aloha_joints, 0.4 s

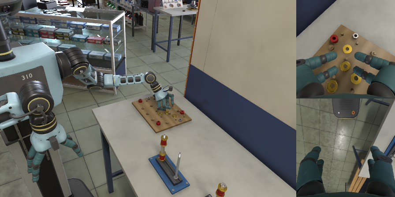R joints 100 20 -83 99 101 -98 -9, 412 -8 292, 0 0 -100, 0 100 0, 112, tips 19 -66 131, 19 66 131, -19 66 131, -19 -66 131. L joints -34 26 64 91 64 -62 54, 249 688 50, 59 23 -78, 37 -93 0, 33, tips 19 25 109, 19 -24 109, -19 -24 109, -19 24 109. Torso joints 788. Base. Camera 883 -94 802, -60 57 -57, 67 74 3
[-0.593, 0.462, 1.110, 1.585, 1.112, -1.088, 0.942, 0.29, 0.019, 0.025, 0.109, 0.019, -0.024, 0.109, -0.019, -0.024, 0.109, -0.019, 0.024, 0.109, 1.737, 0.341, -1.451, 1.724, 1.754, -1.718, -0.165, 1.00, 0.019, -0.066, 0.131, 0.019, 0.066, 0.131, -0.019, 0.066, 0.131, -0.019, -0.066, 0.131, 0.788, 0.000, 0.000, 0.000]

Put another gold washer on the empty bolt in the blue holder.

[-0.582, 0.464, 1.097, 1.559, 1.114, -1.075, 0.924, 0.29, 0.019, 0.025, 0.109, 0.019, -0.025, 0.110, -0.019, -0.025, 0.110, -0.019, 0.025, 0.110, 1.737, 0.341, -1.452, 1.723, 1.754, -1.718, -0.165, 1.00, 0.019, -0.066, 0.131, 0.019, 0.066, 0.131, -0.019, 0.066, 0.131, -0.019, -0.066, 0.131, 0.788, 0.000, 0.000, 0.000]
